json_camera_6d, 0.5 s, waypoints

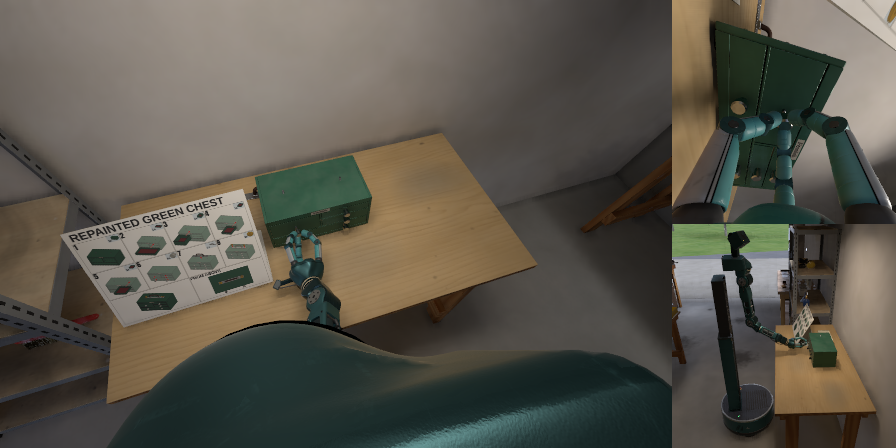R -109 38 902, -27 -83 49, 26 -55 -79, 12, tips 0 -12 151, 12 7 152, -15 9 151. Base. Head -26 57. Camera 876, 0 -54 -84
{"arm": {"position": [-0.109, 0.038, 0.902], "rotation": [-0.928, 0.083, -0.363, 0.261, -0.552, -0.792], "gripper": 0.012, "thumb": [0.000, -0.012, 0.151], "index": [0.012, 0.007, 0.152], "middle": [-0.015, 0.009, 0.151]}, "base": [0.000, 0.000, 0.000], "head": [-0.447, 1.001]}

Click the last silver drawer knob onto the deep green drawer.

{"arm": {"position": [-0.115, 0.031, 0.908], "rotation": [-0.936, 0.054, -0.348, 0.274, -0.510, -0.815], "gripper": 0.022, "thumb": [-0.001, 0.011, 0.137], "index": [-0.023, -0.007, 0.126], "middle": [0.021, -0.011, 0.120]}, "base": [0.000, 0.000, 0.000], "head": [-0.447, 1.001]}
